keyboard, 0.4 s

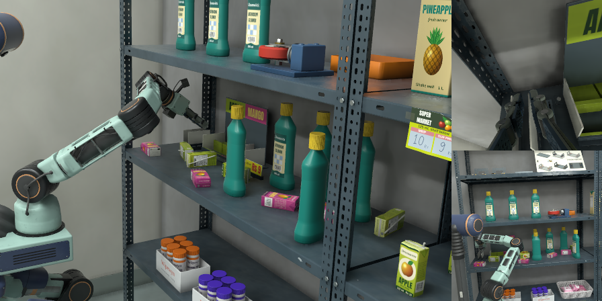R -76 442 2074, 63 57 52, 64 0 -77, 14. Base. Camera 532, 1 25 97, 100 -3 0

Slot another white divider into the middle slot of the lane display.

> d4 f10 w3 e4
